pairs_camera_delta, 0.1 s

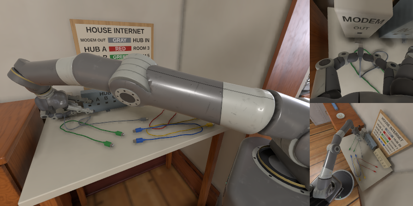R -438 60 701, -8 56 83, 91 -29 29, 11, tips 0 -21 157, 30 126 155, 0 14 160, -30 123 158. Base. Camera 1223, 1 -91 -42

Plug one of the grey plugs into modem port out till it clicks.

position x=-4 y=-3 z=+6 rotation rx=-1.5 ry=-1.6 rz=+1.7 grip=-11 thumb thumb_x=+0 thumb_y=+4 thumb_z=-2 index index_x=+0 index_y=+0 index_z=+0 middle middle_x=+0 middle_y=-6 middle_z=-3 ring ring_x=+0 ring_y=+2 ring_z=-2 | base forward=+0 left=+0 turn_left=+0.0
